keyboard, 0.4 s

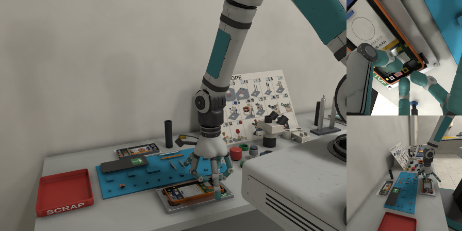R 100 469 794, 1 100 -4, 94 0 34, 19, tips 0 -17 133, 112 -36 129, 10 14 133, -10 14 132, -112 -37 129. Base. Camera 501, -1 31 95, 100 4 0

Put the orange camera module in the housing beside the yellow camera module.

> a80 r4 w4 i1 z2
